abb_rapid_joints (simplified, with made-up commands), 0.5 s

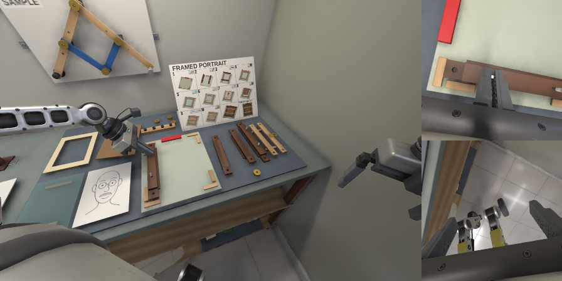R joints 97 61 -92 119 -85 92 -109, 379 -239 176, 0 0 -100, -22 -97 0, 110. L joints 55 92 -79 107 110 -45 -49, 383 378 59, 30 -42 -86, -78 -63 4, 4. Torso joints 401. Base. Head 21 44. Camera 116 30 478, 67 26 -70, 36 -93 0
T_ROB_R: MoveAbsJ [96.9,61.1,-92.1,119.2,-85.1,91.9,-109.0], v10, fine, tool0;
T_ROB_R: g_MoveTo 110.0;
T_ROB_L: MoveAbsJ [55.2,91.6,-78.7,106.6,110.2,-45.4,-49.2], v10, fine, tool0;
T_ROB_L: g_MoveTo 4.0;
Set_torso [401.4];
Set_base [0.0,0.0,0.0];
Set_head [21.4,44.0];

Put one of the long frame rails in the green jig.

T_ROB_L: MoveAbsJ [54.5,92.3,-79.3,107.8,108.8,-42.6,-49.3], v10, fine, tool0;
T_ROB_L: g_MoveTo 0.3;
